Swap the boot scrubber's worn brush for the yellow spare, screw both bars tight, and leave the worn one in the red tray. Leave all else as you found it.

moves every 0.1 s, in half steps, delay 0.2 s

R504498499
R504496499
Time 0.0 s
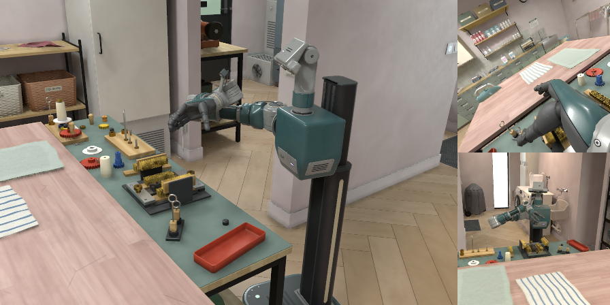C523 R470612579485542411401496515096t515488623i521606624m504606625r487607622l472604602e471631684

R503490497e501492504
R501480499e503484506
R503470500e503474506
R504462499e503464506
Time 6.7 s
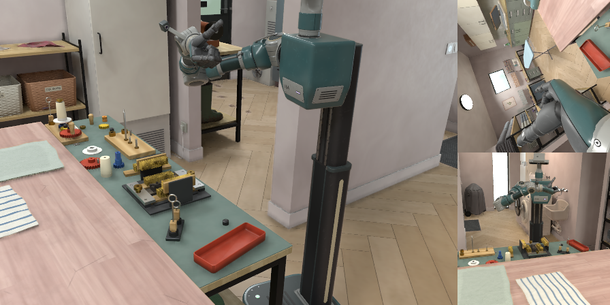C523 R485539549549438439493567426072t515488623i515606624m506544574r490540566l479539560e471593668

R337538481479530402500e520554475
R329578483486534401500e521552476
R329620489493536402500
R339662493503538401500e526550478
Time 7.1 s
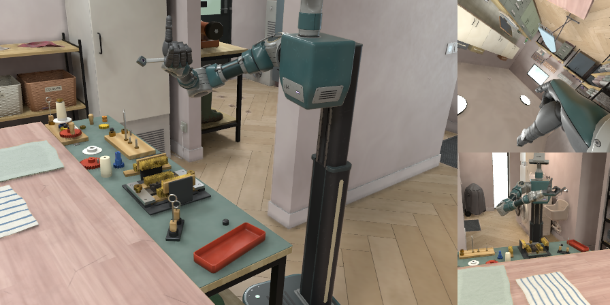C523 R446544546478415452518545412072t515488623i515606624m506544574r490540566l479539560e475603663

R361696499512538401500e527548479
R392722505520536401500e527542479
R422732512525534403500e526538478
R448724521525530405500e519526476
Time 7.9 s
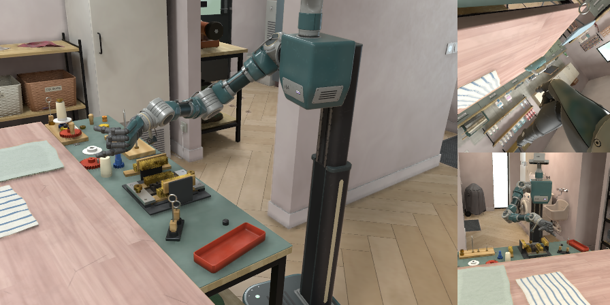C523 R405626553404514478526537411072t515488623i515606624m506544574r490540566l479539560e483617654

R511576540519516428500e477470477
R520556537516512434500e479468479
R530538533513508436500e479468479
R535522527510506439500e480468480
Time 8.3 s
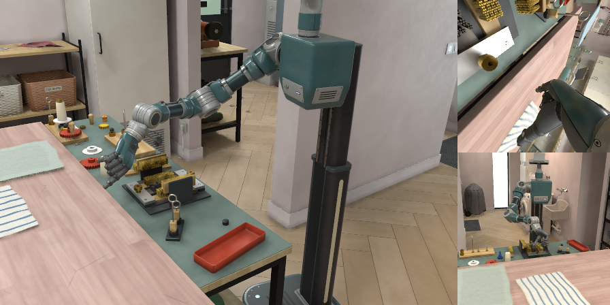C523 R406649562423564495533533412072t515488623i515606624m506544574r490540566l479539560e479612650

R538508521507504445500e480470480
R540498517506502449500e485472482
R538490516505500453500e486472483
R535484513500498458500e487476484
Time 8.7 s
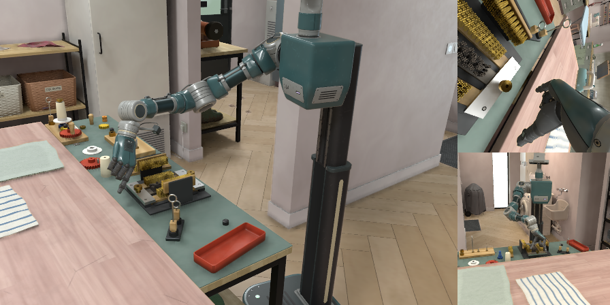C523 R415654568456590502542523412072t515488623i515606624m506544574r490540566l479539560e476606647

R534480509500498463500e490478484
R531480506499498467500e492480486
R525478506499498473500e493482487
R523480506499496479500e494486489
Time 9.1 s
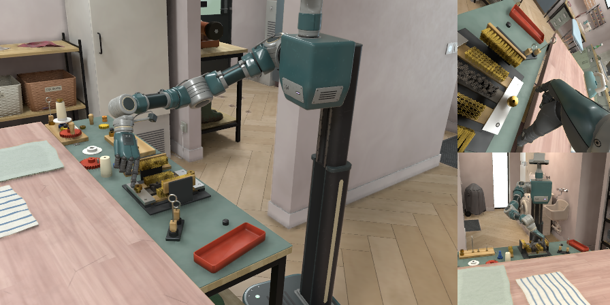C523 R423651571486599502548508412072t515488623i515606624m506544574r490540566l479539560e474602645

R517482503499496484500e496488490
R513486501499498487500e499490493
R510492501
R506496500500500497500
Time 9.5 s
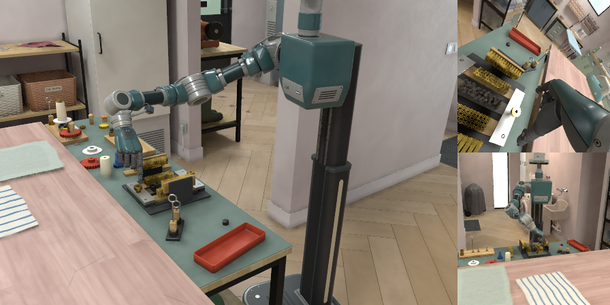C523 R427648571498600500550501413072t515488623i515606624m506544574r490540566l479539560e473600644

hold
hold
hold
hold
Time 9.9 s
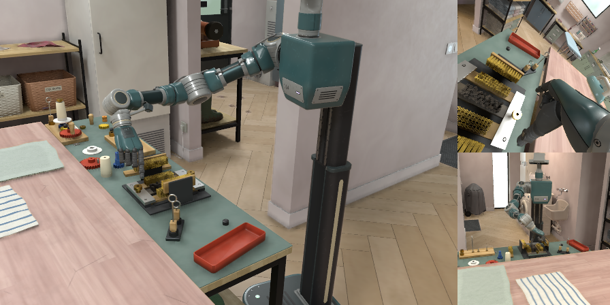C523 R427647571500600500550500413072t515488623i515606624m506544574r490540566l479539560e473600644

R504498499
R507496499
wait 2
R503500500
hold
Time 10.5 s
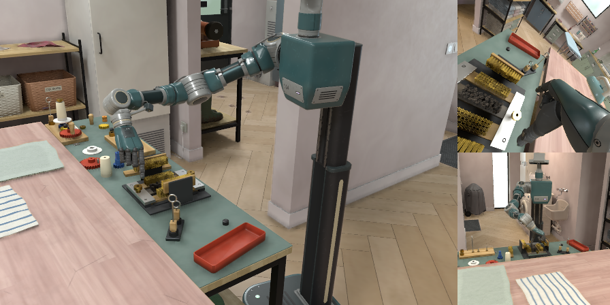C523 R428647571500600500550500413072t515488623i515606624m506544574r490540566l479539560e473600644

R503504500t500504501i500496501
R504516501t500510501i500491501
R504530504t500511501i500488501
R503536506t500513500i500487500
R503536506t500512500i500487500
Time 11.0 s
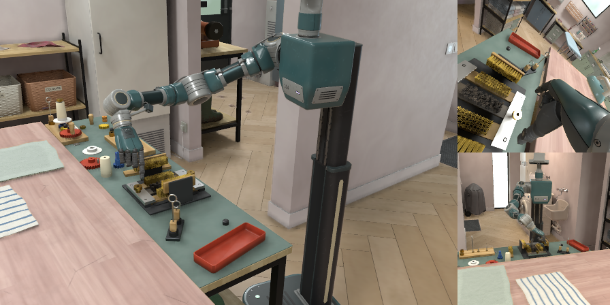C523 R428650572500600500550500413058t515497624i516596625m506544574r490540566l479539560e473601644

R503532503500502500500t500513500i500487500
R503526503t500514500i500487500
R504512501t500504500i500496500
Rt501522496i502478496m500500498r500501498l500501498
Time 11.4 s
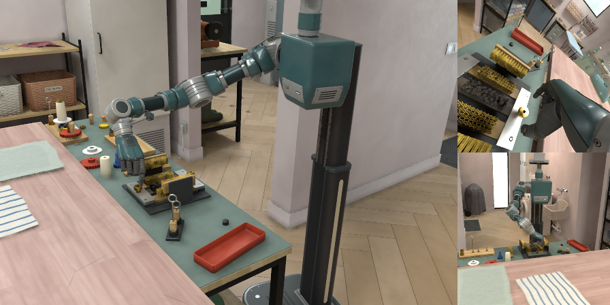C523 R428656573500600500549500413038t515510624i516582625m506544574r490540566l479539560e475604643

R503498500t500501500i500497500m500499500r500501500l500501500
Rt499502501m500500501
R503504500t500502500i499498500m500500499r500500499l500500499
R504516499t500502500i499498500m500501500r500499500l500499500
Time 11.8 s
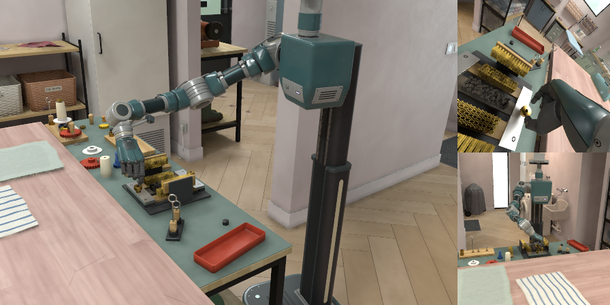C523 R428658573500600500549500413019t516522624i516569624m506543574r490541565l479539559e475604644

R504526499t500504499i500497500
R503526497t501510498i501492498m500500499r500500499l501500499
R501520501t500500501i500501500m500500501r500500501l501500501
R499510510t500506499i500494499m500500499r500500499l500501499
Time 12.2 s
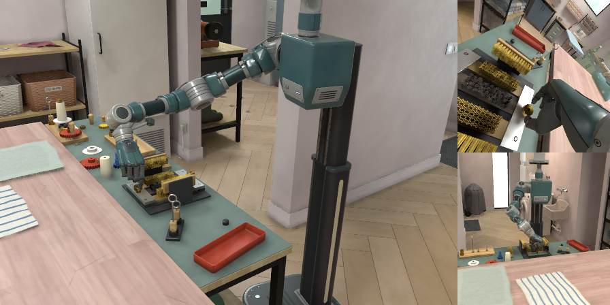C523 R428661573500600500549500413018t515524624i516569625m506544574r490540565l478539559e475605642

R501502518t500511498i501489498m500500497r500500497l500500498
R508498526t500497501i500502501m500500501r500500501l500500501
R514500537m500500502r500500502
R507500550t500491501r500500502l500500502
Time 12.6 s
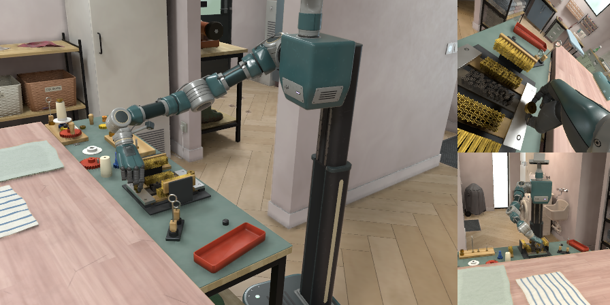C523 R428663575500600500550499413011t515531623i515571625m506544572r490540564l479539558e476606644

R491500545t500497500
R467498521i500493499
R456498490
R462496467i499498500
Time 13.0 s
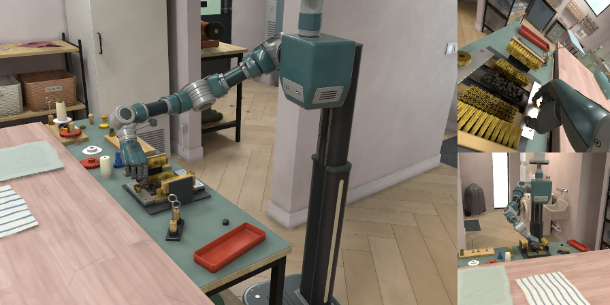C523 R426663584501600500549500413019t515523624i516570626m506544574r490540566l478539560e476606649

R479498456i498502500
R502498451i498505501
R521498459i499505501
R538496487500500503500i500502500
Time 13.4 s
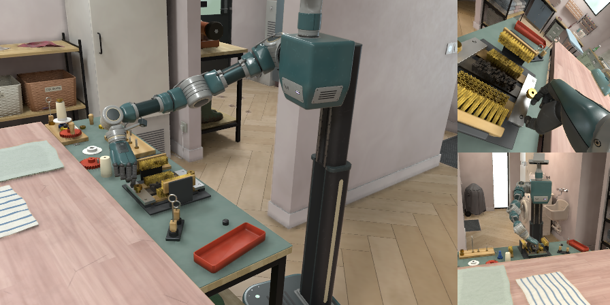C523 R420663577501600500549499413017t515524624i515567625m506544574r490540566l478539560e474599635

R545496514e508536568
R539498529
R525498534
R510500544i501493499
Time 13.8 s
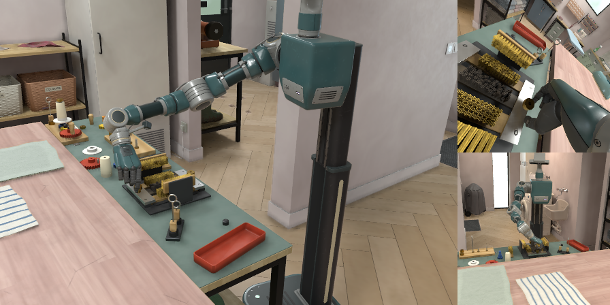C523 R427663575499600500550500413021t515524624i514574626m506544574r490540566l478539560e476605645

R490500541i501492499
R465500521i501491499
R455498491i501494500
R463496469i500499500
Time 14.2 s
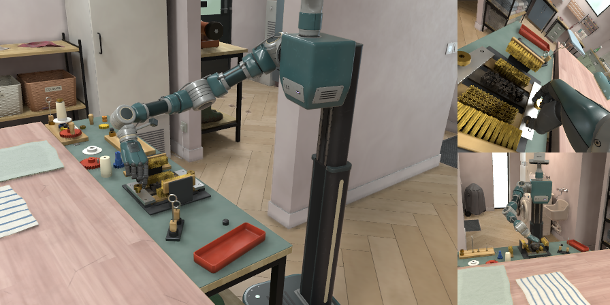C523 R427663583500600500550500413018t515524624i515570625m506544574r490540566l478539560e476606650

R480498457i499502501
R502498451i499505501
R520498458i499505501
R537496486i499504500
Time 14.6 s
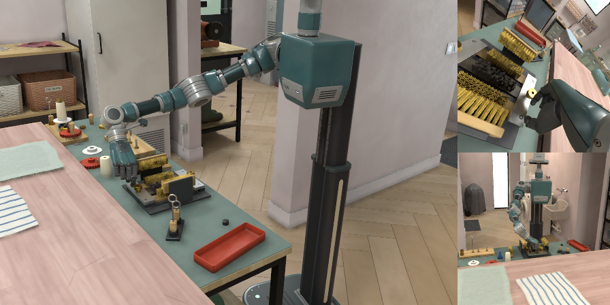C523 R420663576500600500549499413017t515524624i516566625m506544574r490540566l478539560e474599636

R544496516
R539498531i500501500
R530500533
R518500535i501493499
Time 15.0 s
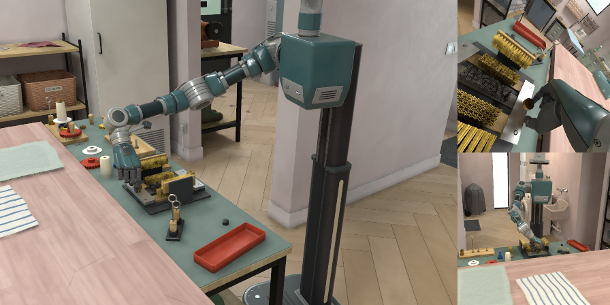C523 R428663576499600500549500413021t515524624i514576626m506544574r490540566l478539560e476606645

R511500526i501492499
R510498493i501493499
R509500463i500498500
R493502450i500501500
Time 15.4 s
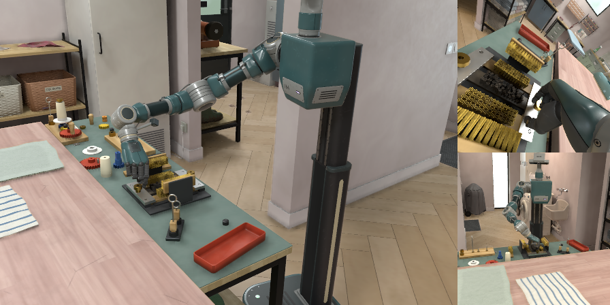C523 R430663581500600500549500413018t515524624i516568625m506544574r490540566l478539560e477608651

R483502463i499502500
R487500482
hold
hold
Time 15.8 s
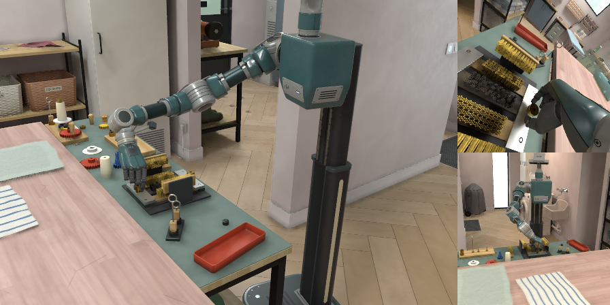C523 R428663573500600500549500413018t515524624i515569625m506544574r490540566l478539560e476606642

hold
hold
R504476499t500498500i500503500
R507452501499500501500t500497500e490488524
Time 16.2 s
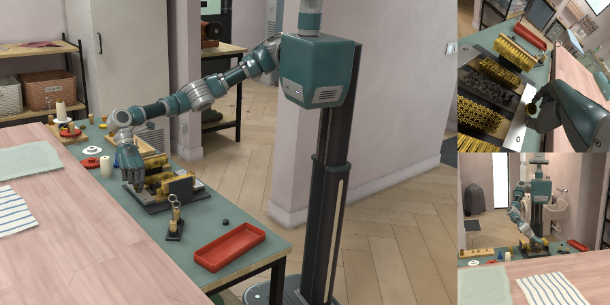C523 R428663573500600500549500413018t515524624i515569625m506544574r490540566l478539560e476606642

R528440520i500503500
R556448537
R580468553
R593486560
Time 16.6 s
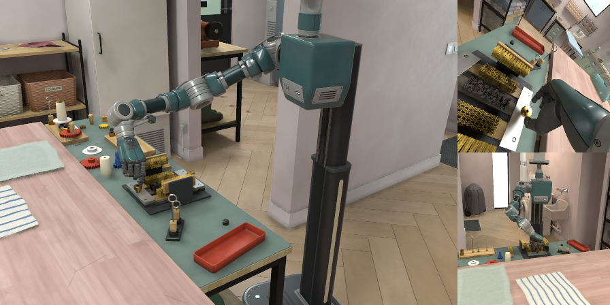C523 R431655576499600499549500413022t515521624i515572625m506544574r490540566l478539560e476606653

R599500563500500497500
R597504561
R594512561
R592520558e543504587
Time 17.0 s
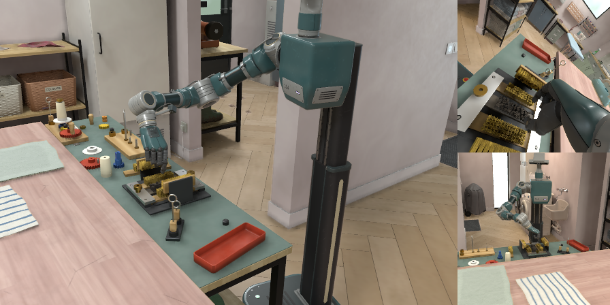C523 R452652590499600499549500413023t515521624i515573625m506544574r490540566l478539560e484612675

R578528550
R559528537
R534518520
R514506506501498499500
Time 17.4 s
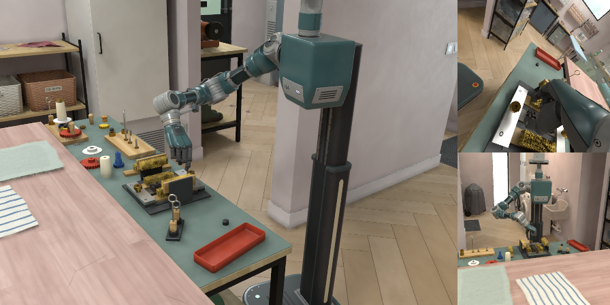C523 R468657600499600499549500413023t515521624i515573625m506544574r490540566l478539560e492613690

hold
hold
hold
hold
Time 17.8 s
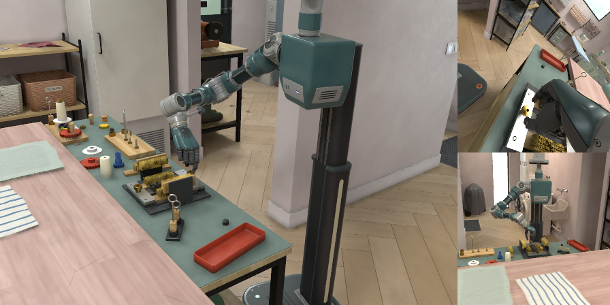C523 R469658601500600500550500413023t515521624i515573625m506544574r490540566l478539560e493613691

R503510497t500501500
R503520497t500507499i500495499m500500499l501500499
R503526497t500503500i500499500m500499500l501500500
R501522499t500503500i500498500
R499512504t501510498i501491498m500500498r500501498l500500499
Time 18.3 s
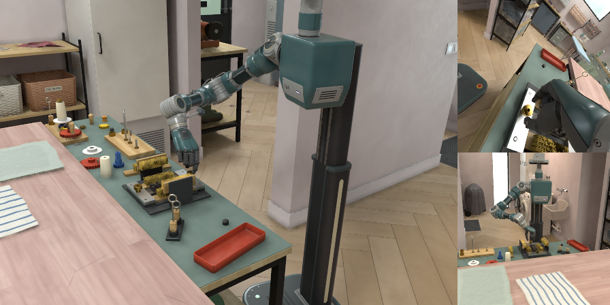C523 R469661601500600500550500413018t515524624i515571625m506544574r490540566l479539559e493614690

R496502513t500501500i500499500m500501500r500501500l500500501
R504498524t500507499i501493499m500500499r500500499l500500499
R514498531t499494501i500500501m500500502r500500501l500500501
R511500542i500496500
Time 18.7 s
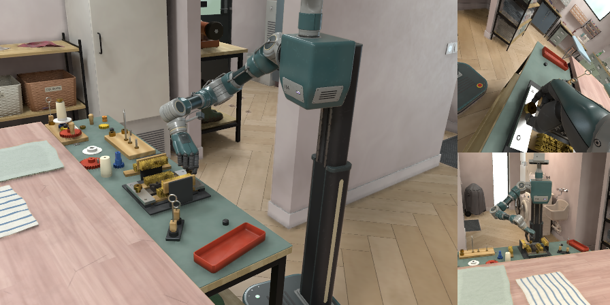C523 R469663603500600500550500414015t516529624i515573625m507544573r490541565l479539559e494614692

R495498547i500495500r500500501
R473498527i500493499
R458498500
R461500474i500499500
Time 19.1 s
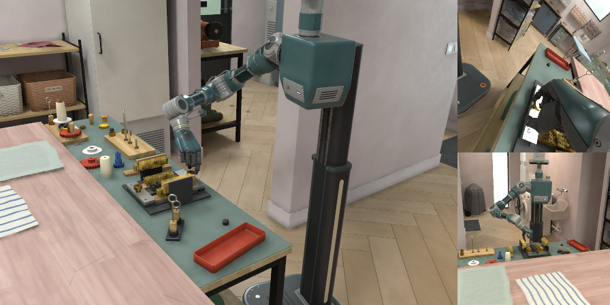C523 R469663611500600500550500413018t515524624i515571626m507543574r490540566l479539560e497612697

R472500460
R495500452i499504501
R514498452i499506501
R534498478
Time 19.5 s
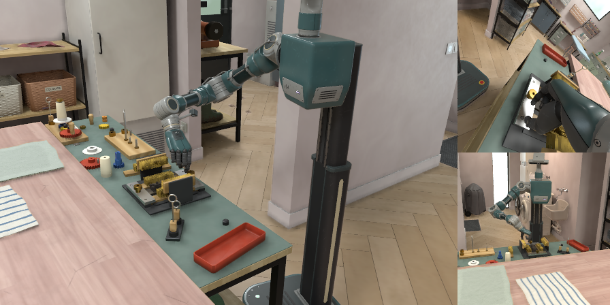C523 R462663606500600500550500413016t515524624i516566625m507543575r490540566l479539560e492614690

R542498506
R541498524
R531500531i500497499
R514500540i501494499
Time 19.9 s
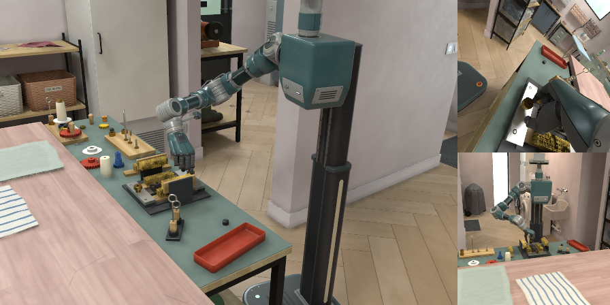C523 R468663602500600500550500413020t515524624i514574626m507544575r490540566l479539560e494614692

R496500544i501492499
R472500528i501492499
R456498501i500494499
R459498476i500499500
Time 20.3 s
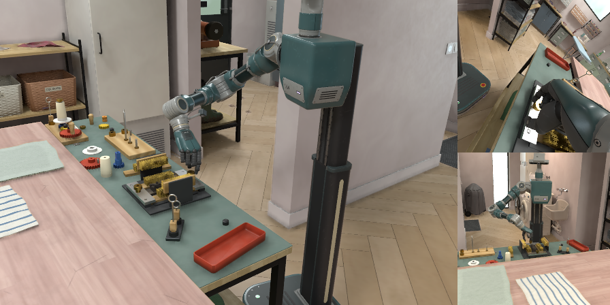C523 R468663611500600500550500413018t515523624i515569625m507544575r490540566l479539560e497612697

R473498462i499503500
R495500452i499505501
R516500451i499506501
R537502469
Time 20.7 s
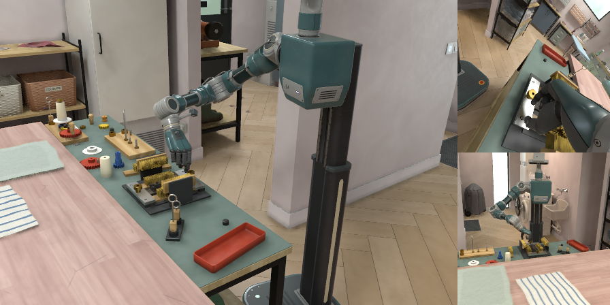C523 R462663604500600500550500413017t515524624i515567625m507544575r490540566l479539560e492614690

R548502492i500501500
R538502504
hold
hold
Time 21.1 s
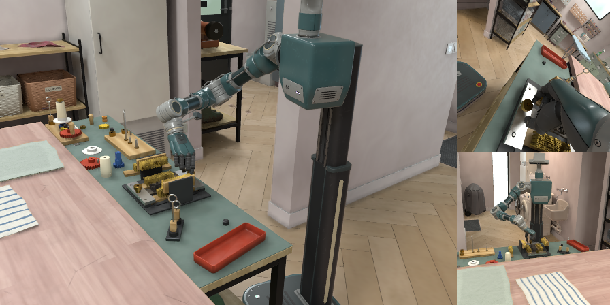C523 R469663601500600500550500414018t515524624i515570625m507544575r490540566l479539560e494615690

hold
hold
hold
R499496507
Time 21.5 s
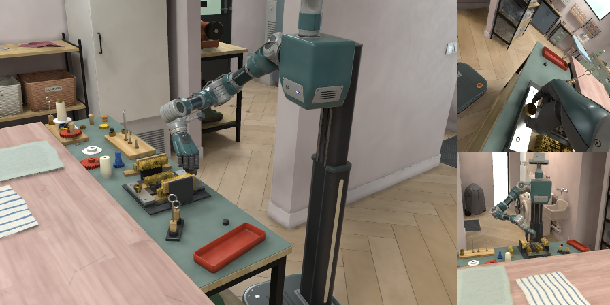C523 R469663601500600500550500413018t515524624i515570625m507544575r490540566l479539560e494615690

R497496514
R504496521
R514498528
R505500537i500495499
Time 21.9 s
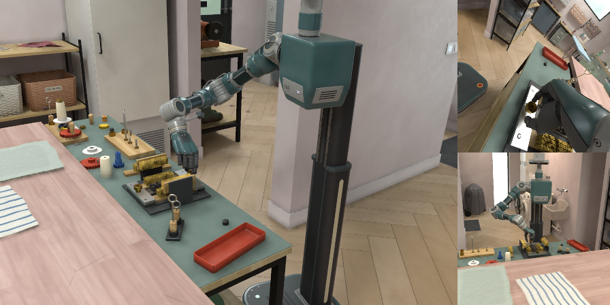C523 R469663603500600500550500413020t515524624i514574626m507544575r490540566l479539560e495614692

R490500538i501492499
R467500524i501490499
R453498504i500489499
R451498479i499492499
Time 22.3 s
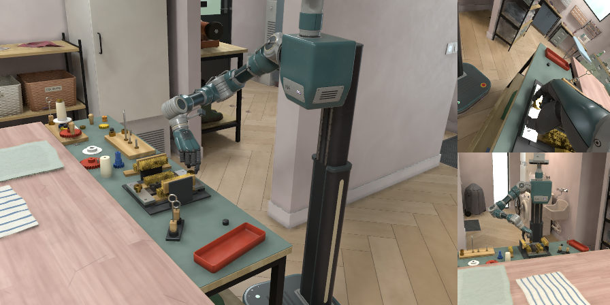C523 R467663611501600500551500414018t515523624i517568625m507544575r490540566l479539560e496612696

R466500460i498499500
R496500453i499503500
R521496459i499504500
R540496480i500504500
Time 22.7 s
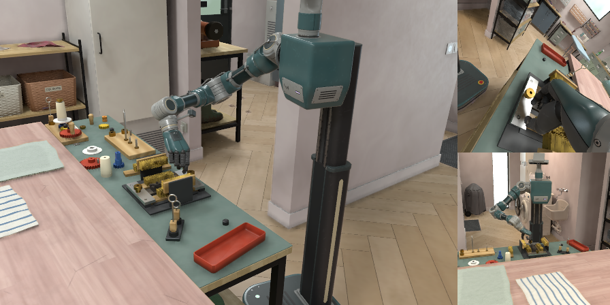C523 R462663603501600500550500414017t515524624i515567625m507544575r490540566l479539560e492614689

R545498506
R539500523
R528500531
R508500537i501495500
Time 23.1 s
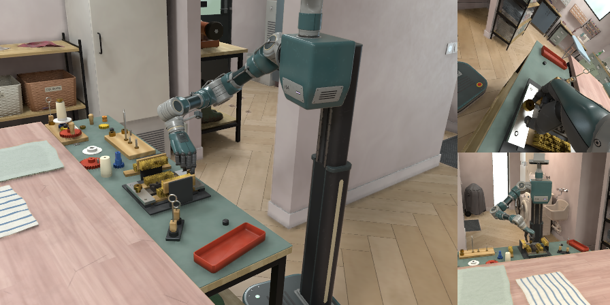C523 R470662604500600500550500413021t515524624i514575625m507544575r490540566l479539560e495615692

R487500538i501493500
R467500524i500492499
R453500507i499490499e484492490
R449498480i499492499e476498473
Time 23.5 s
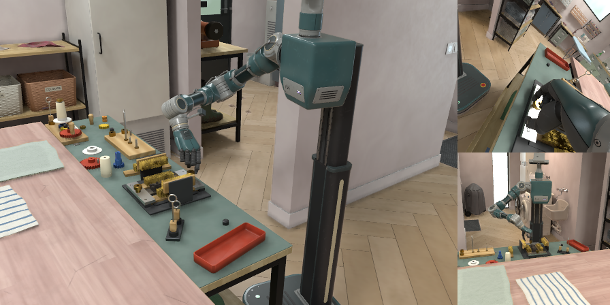C523 R468662611501600500551500414018t515523624i518570626m507544575r490540566l479539560e496613696

R461500460i498499500
R493500453i499502500
R521498459i499504500
R541496482i500504500
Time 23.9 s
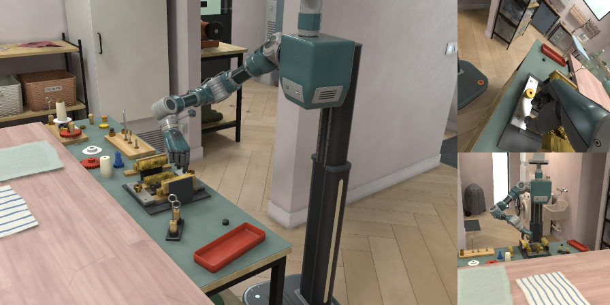C523 R461663604501600500550500413016t515523624i515566625m507544575r490540566l479539560e492613689

R544498507
R538498524
R528500531
R508500537i501495500
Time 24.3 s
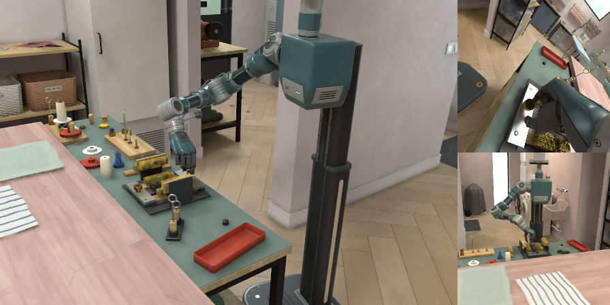C523 R469662603500600500550500413021t515524624i514574626m507544575r490540566l479539560e494614692

R488500537i501493500
R467500524i500491499
R455500505i499490499
R449500480i499492498
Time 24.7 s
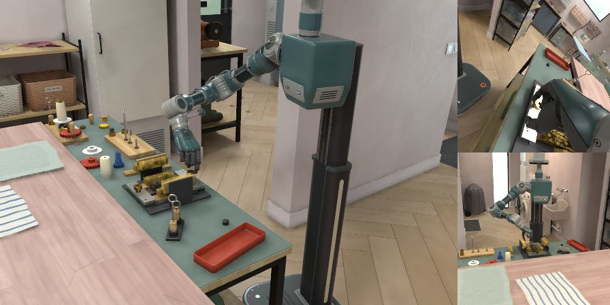C523 R468662610501600500551500414019t515523624i518570626m507544575r490540566l479539560e496612696

R458500460i498498499
R490500453i499501500
R521498459i499504501
R541496482i499505501
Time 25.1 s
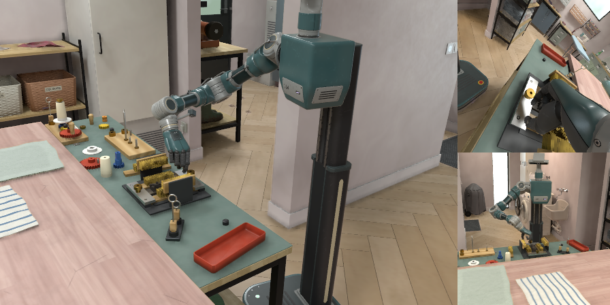C523 R461663604501600500550500414016t515523624i515565624m507544575r490540566l479539560e492614689

R544498507i500504501
R538498524i500502500
R528500531
R508500537i501495499
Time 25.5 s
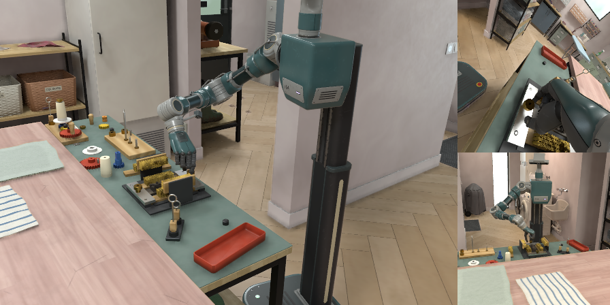C523 R469662604500600500550500413021t515524624i514575626m507544575r490540566l479539560e494614692

R488500537i501493499
R467500524i501491499
R453500507i500490499
R449500480i499492499
